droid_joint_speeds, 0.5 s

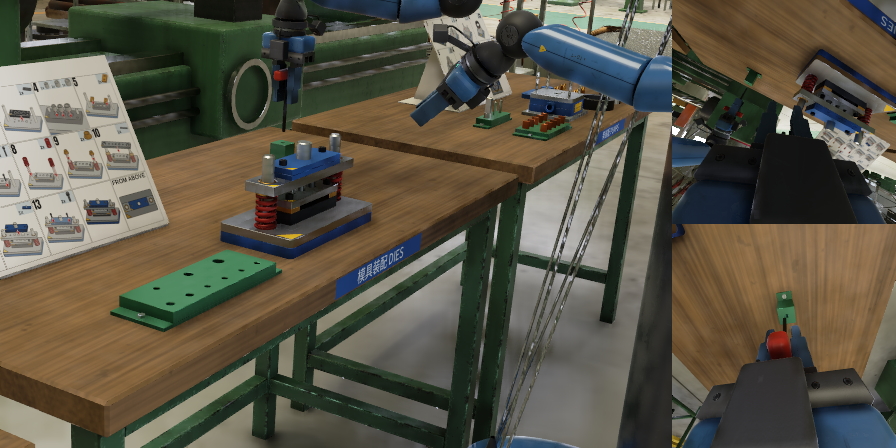R joints 10 33 63 0 -95 -70, 620 -311 159, 1 0 -100, 87 -49 1, 22. L joints -38 -23 125 0 -55 -157, 376 -14 202, 58 -44 -69, 36 89 -27, 22. Torso joints 830. Base. Camera 573 1669 529, -3 -95 -30, -100 1 7

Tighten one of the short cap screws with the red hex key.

[-0.35, -0.06, 0.35, 0.01, -0.28, -0.08, 1.00, 0.00, 0.00, 0.00, 0.00, 0.00, 0.00, 0.76, 0.000, 0.000, 0.000, 0.000]
